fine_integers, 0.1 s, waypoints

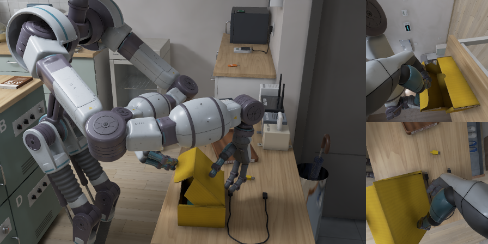R 718 -238 118, -39 -61 -69, 39 57 -72, 95, tips 21 0 153, 31 115 154, 6 115 154. L 540 -245 150, 88 21 -44, -30 94 -15, 0, tips 21 -52 152, 30 -64 155, 6 -62 153. Base. Camera 931 -1297 820, -29 86 -42, 95 31 0
71756,-23814,11807,-7842,-25906,11107,9457,2123,18,15328,3131,11486,15438,608,11545,15430,53980,-24518,14963,-4044,19816,396,0,2101,-5155,15229,2988,-6407,15462,614,-6178,15315,0,0,0

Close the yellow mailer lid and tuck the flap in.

71628,-23802,11808,-7836,-25847,10987,9189,2133,3,15331,3085,11031,15567,627,11555,15429,54044,-24495,14938,-4027,19831,397,0,2248,-5925,14942,2978,-5666,15215,653,-6125,15305,-2,-13,0
